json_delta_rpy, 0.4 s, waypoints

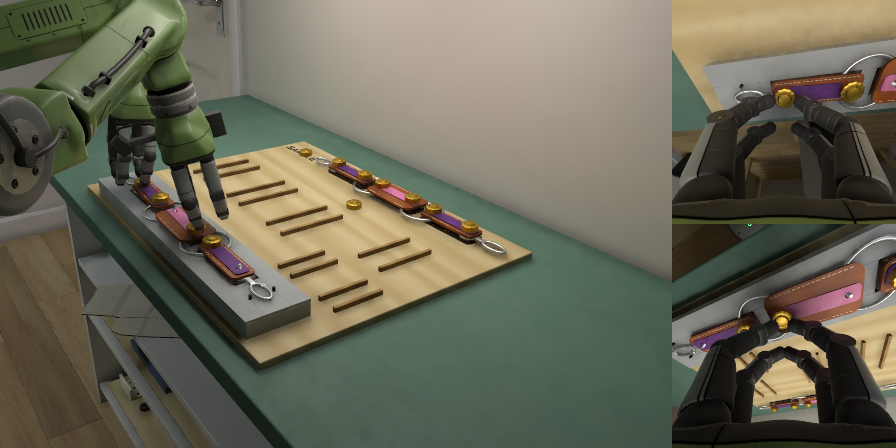R 330 -46 72, 20 -7 -98, 36 93 1, 9, tips 17 -13 146, 18 12 146, -18 5 145, -18 -5 145. L 298 162 70, -12 2 -99, -15 -99 -1, 19, tips 18 18 147, 18 -17 146, -18 -17 147, -18 17 147. Base. Camera -7 -791 442, 54 72 -43, 81 -59 2

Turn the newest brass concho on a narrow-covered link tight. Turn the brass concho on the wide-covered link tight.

{"right": {"position": {"x": -4.7, "y": -4.4, "z": -1.4}, "rotation": {"roll": -0.1, "pitch": 0.2, "yaw": -18.6}, "grip": 0.00, "thumb": {"thumb_x": 1.2, "thumb_y": 21.9, "thumb_z": -12.0}, "index": {"index_x": 0.0, "index_y": -30.8, "index_z": -19.0}, "middle": {"middle_x": 0.0, "middle_y": -30.1, "middle_z": -20.0}, "ring": {"ring_x": 0.0, "ring_y": 30.1, "ring_z": -20.0}}, "left": {"position": {"x": -0.3, "y": 0.2, "z": 0.0}, "rotation": {"roll": -0.2, "pitch": -0.1, "yaw": -0.8}, "thumb": {"thumb_x": 0.0, "thumb_y": -0.2, "thumb_z": 0.0}, "index": {"index_x": 0.0, "index_y": 0.0, "index_z": 0.6}, "middle": {"middle_x": 0.0, "middle_y": -0.8, "middle_z": 0.1}, "ring": {"ring_x": 0.0, "ring_y": 0.9, "ring_z": 0.1}}, "base": {"forward": 0.0, "left": -0.3, "turn_left": 0.0}}
